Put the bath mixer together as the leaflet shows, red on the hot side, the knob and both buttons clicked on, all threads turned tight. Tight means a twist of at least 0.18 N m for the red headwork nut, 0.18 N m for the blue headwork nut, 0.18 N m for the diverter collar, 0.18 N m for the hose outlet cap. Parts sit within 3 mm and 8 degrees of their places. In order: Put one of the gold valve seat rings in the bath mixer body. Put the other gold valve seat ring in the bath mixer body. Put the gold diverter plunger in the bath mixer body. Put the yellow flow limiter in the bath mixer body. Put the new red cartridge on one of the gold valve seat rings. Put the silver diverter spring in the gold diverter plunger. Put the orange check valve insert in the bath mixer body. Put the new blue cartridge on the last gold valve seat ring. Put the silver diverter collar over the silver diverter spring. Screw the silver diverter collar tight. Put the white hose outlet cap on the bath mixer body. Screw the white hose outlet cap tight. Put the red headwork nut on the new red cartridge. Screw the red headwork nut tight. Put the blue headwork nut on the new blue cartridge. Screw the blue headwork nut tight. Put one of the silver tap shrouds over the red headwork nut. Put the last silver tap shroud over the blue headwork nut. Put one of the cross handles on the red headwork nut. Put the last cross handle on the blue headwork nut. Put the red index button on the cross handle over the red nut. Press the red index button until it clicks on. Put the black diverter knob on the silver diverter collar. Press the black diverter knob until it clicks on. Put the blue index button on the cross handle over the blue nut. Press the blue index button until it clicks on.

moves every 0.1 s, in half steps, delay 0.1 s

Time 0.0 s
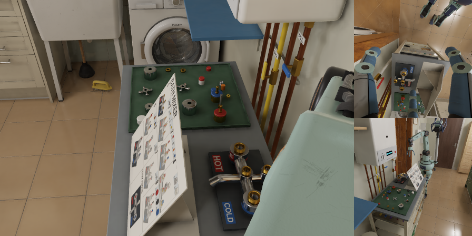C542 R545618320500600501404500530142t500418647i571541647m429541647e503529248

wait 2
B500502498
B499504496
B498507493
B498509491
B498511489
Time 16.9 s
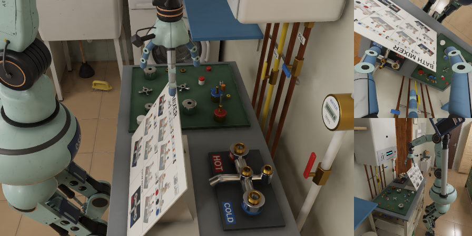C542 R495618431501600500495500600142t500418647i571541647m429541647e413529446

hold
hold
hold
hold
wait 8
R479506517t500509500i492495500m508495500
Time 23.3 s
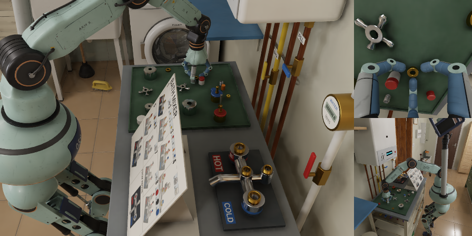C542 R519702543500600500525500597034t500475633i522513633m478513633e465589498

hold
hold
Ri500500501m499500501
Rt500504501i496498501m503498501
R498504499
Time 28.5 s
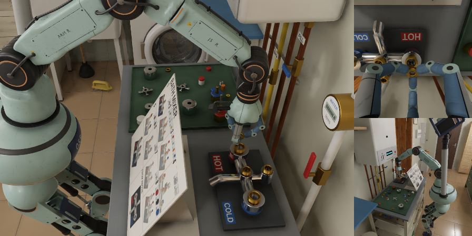C542 R547672425500600500545500589019t500482632i515508632m485509632e471570437

hold
hold
R501520503
R501540506498500499500
R499548504
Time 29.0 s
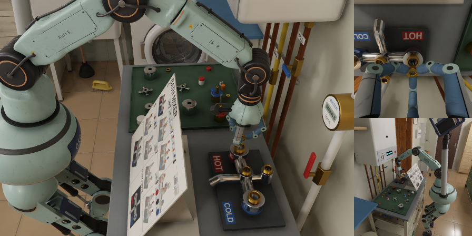C542 R547675425500600500545500589019t500482632i515508632m485509632e472571437

R499546502t500502499i495498498m505497497
R500528500
hold
hold
hold
Rt500501500i498499499m503499499
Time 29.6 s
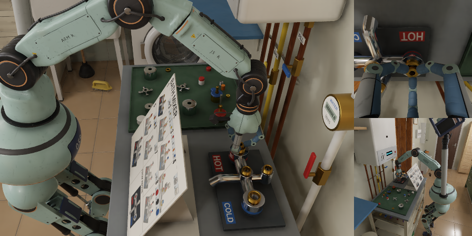C542 R547682426500600500545500589019t500482632i514508632m485508632e474575437

Rt500501500i500500501m501500500
Rt500498500i502501500m498501500
Rt500496500i504502500m496502500
Rt500492500i507504500m494504500
Rt500494500i507504500
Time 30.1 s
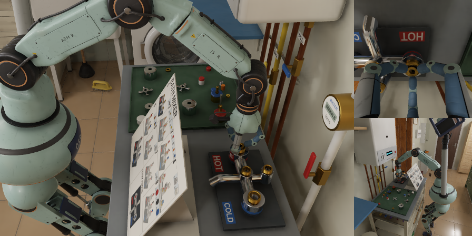C542 R547682426500600500545500589027t500477632i518510632m481510632e474575437

Rt500496500m496503500
Rt500499500i502501500m499501500
Rt500501500
Rt500501500
R497492505
R490476518
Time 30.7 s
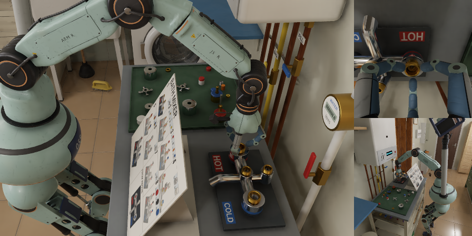C542 R547682426500600500545500589035t500475632i523513633m478513632e474574437

R479478539500498500500
R464500563500494500500
R454516582500492500500
R452516588500492500500
R453512591500490500500
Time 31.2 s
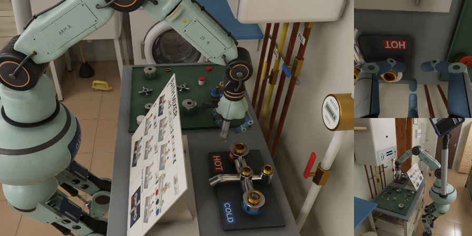C542 R539681441501600499541500591035t500475632i523513633m478513632e470567444

R453510591502490501500
R454508592502490501500
R457508594500488500500
R457510594500488500500
R457510594502488501500
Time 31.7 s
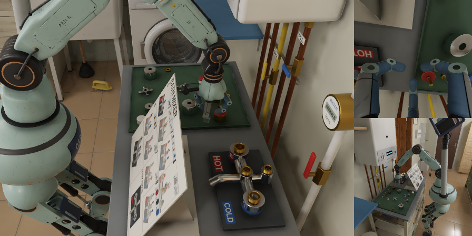C542 R526684467501600499532500595035t500475632i523513633m478513632e465561456

R459508596502486501500
R460508598500486500500
R462508598500488500500
R464510596502488501500
R464510596502488501500
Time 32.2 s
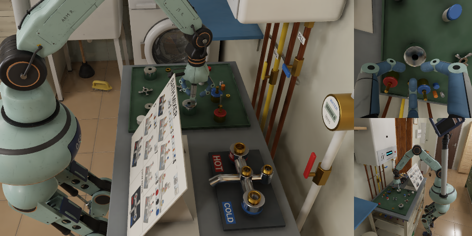C542 R514687496501600499519500598035t500475632i523513633m478513632e461561471

R464508599502486501500
R465508597502486501500
R464510596500488500500
R465510597500490500500
R462510598502490501500
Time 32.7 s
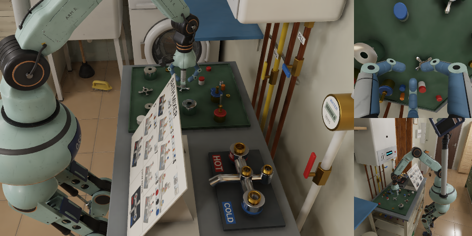C542 R505689520500600499509501600035t500475632i523513633m478513632e458563483

R464508599503488499500
R464510596501488498500
R464510596500492500500
R463510593502494501500
R466508586502494501500
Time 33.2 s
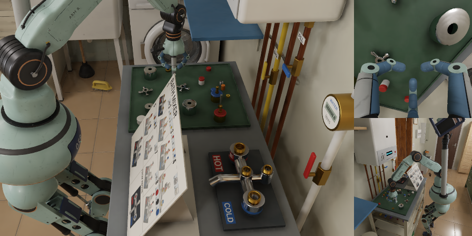C542 R494692549500600499499501600035t500475632i523513633m478513632e453572500

R472506566
R482504541
R493502517
hold
hold
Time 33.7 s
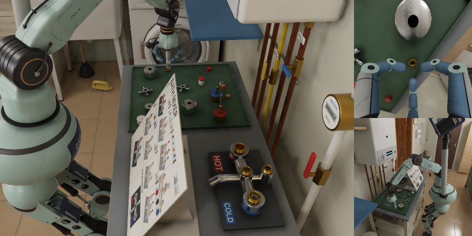C542 R490693559500600500497500600035t500475632i523513633m478513632e450575505

hold
hold
R497514498
R495530497
R497538498
R500538500
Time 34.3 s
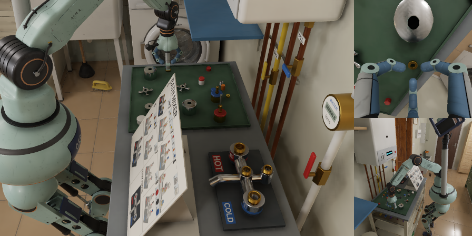C542 R490696559500600500497500600035t500475632i523513633m478513632e451577506

R502528501
R500520500
hold
hold
Ri499500500
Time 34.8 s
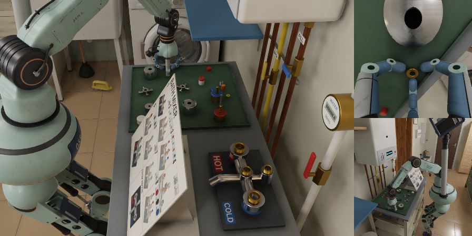C542 R490702559500600500497500600035t500475632i522513632m478513632e452581508

hold
Rt500505500i496498500m504498500
hold
Ri496498500
Rt500503500i496498500m504498500
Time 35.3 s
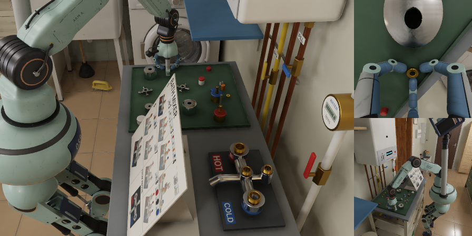C542 R490702559500600500497500600029t500478632i520511632m480511632e452581507

R500502500t500503500i496498500m504498500
Rt500503500i496498500
Rt500503500i496498500m504498500
Rt500499500i500499500m500499500
Rt500501499i497498498m503498498
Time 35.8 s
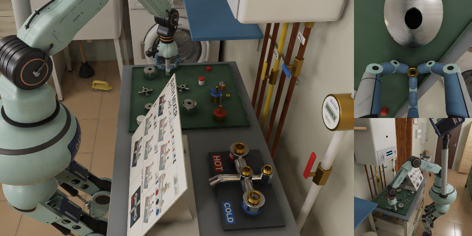C542 R490702559500600500497500600020t500481633i515509632m484509632e452581507

Rt500502498i496498497m504497497
Rt500504498
Ri496498498
R500502500t500503499
hold
hold
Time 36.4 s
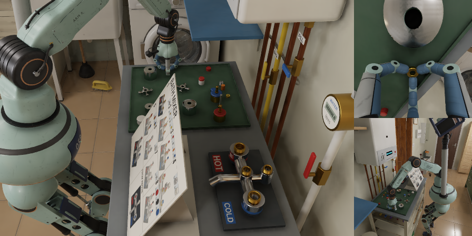C542 R490702559500600500497500600019t500482632i515509632m485509632e452581508

R500496500
R501490498
R502476497
R506464487
R518462464
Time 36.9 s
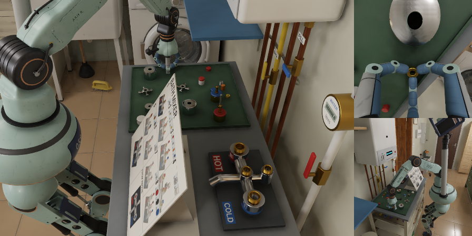C542 R490698557500600500497500600019t500482632i515509632m485509632e452577506

R533468438
R541478419
R543484408
R542488403
R542488403
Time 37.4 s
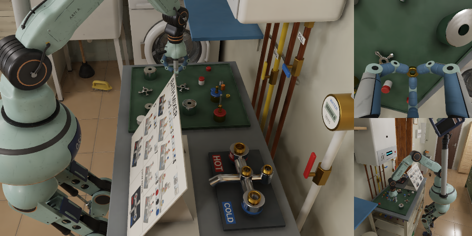C542 R500692538500600500497500600019t500482632i515509632m485509632e455570495

R539490403
R538490405
R538488402
R536488401
R534488400
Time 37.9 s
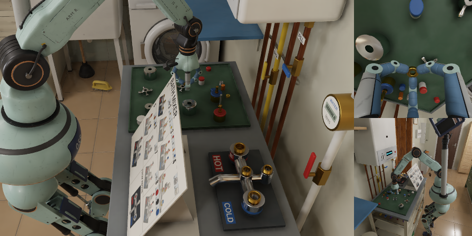C542 R511688509500600500497500600019t500482632i515509632m485509632e460563478

R533490402
R533488402
R531490400
R531490400500502500500
R531488400500508500500
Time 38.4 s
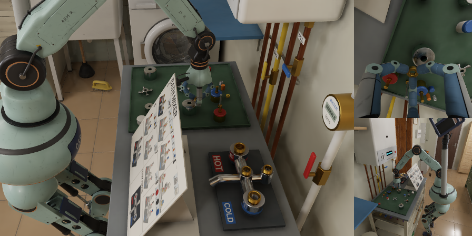C542 R519686484500600500497500600019t500482632i514509632m485509632e462561467

R531488398497510501500
R529490401497512501500i497497498
R530490399500514500500
R529490401500514500500
R530488399498516499500
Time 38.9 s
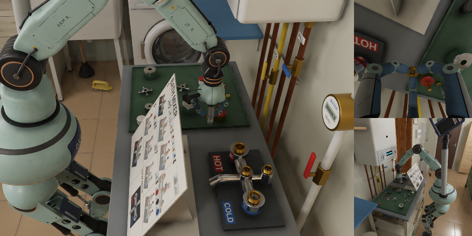C542 R527683457500600501508499600019t500482632i515508632m485509632e464560453

R530488399498516499500
R530490399500516500500
R530490399500516500500
R529490401498516499500
R528490398498516499500
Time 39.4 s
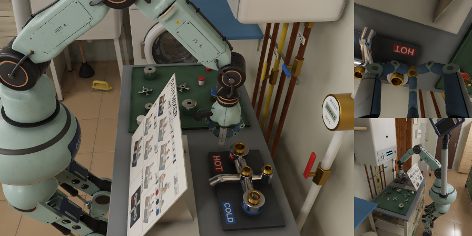C542 R535680429500600501523499597019t500482632i515508632m485509632e467564440

R528490398497516501500
R530488399500516500500
R531490400500516500500
R531490400498514499500
R532490403498512499500
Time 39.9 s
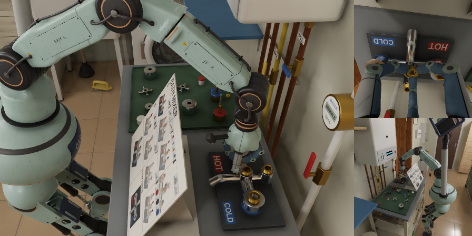C542 R543677402500600500537500593019t500482632i515508632m485509632e470572427

R530490407498510499500
R524494422500508500500
R518494442500506500500
R511496469
hold
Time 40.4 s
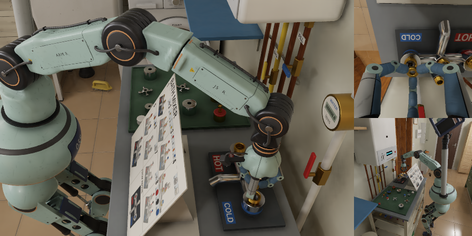C542 R549675381500600500544500590019t500482632i515508632m485509632e474585415

hold
R500500500
R500502500
R503516499
R504528501
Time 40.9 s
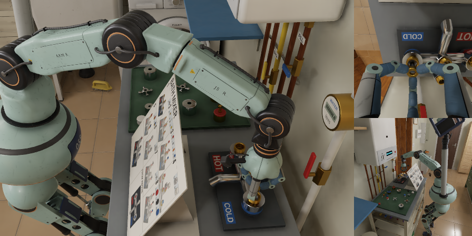C542 R550675381500600500544500590019t500482632i515508632m485509632e474586415

R503534499498500499500
R501530498
R500520500
Rt500503498m503499499
hold
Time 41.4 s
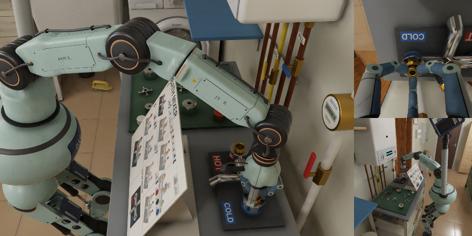C542 R550682380500600499544500590019t500482632i515508632m485509632e476590414

hold
Rt500501499i498499499m502499499
Rt500500501i499500500m500499500
Rt500498500i502501500m498501500
Rt500496500i504502500m496502500
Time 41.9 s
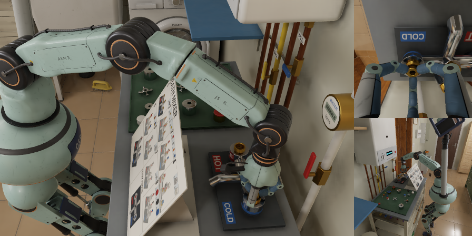C542 R550682380501600499544500590021t500481633i515509632m484509632e476590414

hold
Ri503502500
Rt500499500
Rm499501500
R500490500i501501500
R500474500
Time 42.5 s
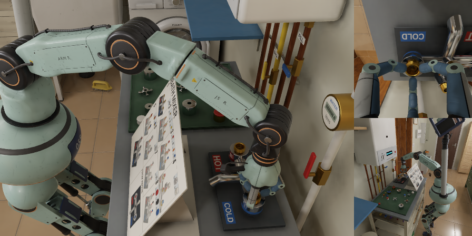C542 R550682380501600499544500590029t500477632i519511632m481511632e476590414

R500470500
hold
hold
hold
Rt500497503i502501503m498501503
Rt500485511i513507511m487507511
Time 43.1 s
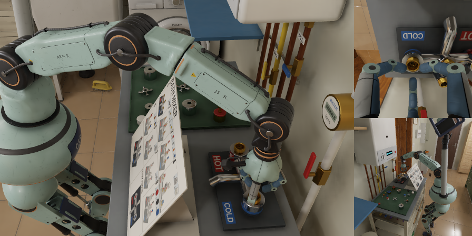C542 R550678380501600499544500590030t500477632i520512632m480512632e475588415

Rt500467515i531518516m469518516
Rt500451511i543525511m457525511
Rt500462504i537522503m462522503
Rt500474498i522513498
Rt500489498
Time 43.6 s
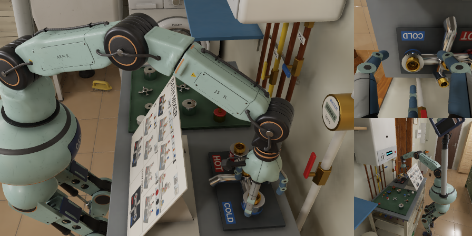C542 R550678381501600499544500590135t500426648i566538648m434538648e475588415

hold
hold
R504482515t500513500i490494500m510494500
R508466534500498500500t500513500
R508474556500492500500t500510499i491495499m508495499
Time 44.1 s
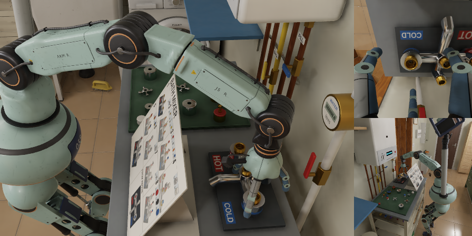C542 R551675383501600499544500590133t500425648i565538648m435538648e475587415

R501494573502490501500t500506499i492495499m508495499
R490502575500488500500t500506499i491495499m509495499
R478504575500486500500t500505500i490494500m510495500
R467504574500486500500t500506500i490494500m510494500
R462504571502484501500t500507500i489494500m511494500
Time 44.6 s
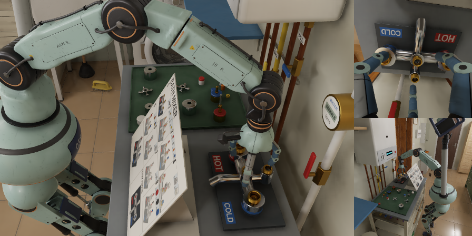C542 R547674404501600499533500594102t500437646i549528647m450529647e472574427

R461504568502484501500t500508500i490494500m510494500
R460506570500484500500t500508500i490494500m510494500
R458504568500484500500t500508500i490494500m510494500
R459504567502484501500t500508500i490494500m510494500
R463504569502486501500t500510500i490494500m510494500
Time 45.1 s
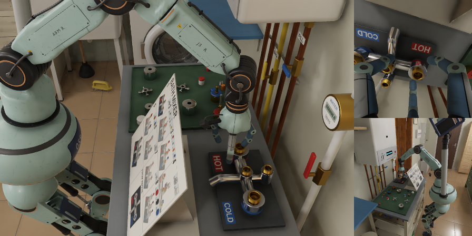C542 R537675421501600500520500598073t500449646i535520647m464521647e467565435

R466506571499486502500t500512500i490494500m511494500
R471504575499486502500t500512500i490494500m511494500
R474504577502488501500t500512500i491495500m510494500
R480506576502492501500t500512500i495497500m505497500
R486506578500494500500t500512500i496498500m504498500
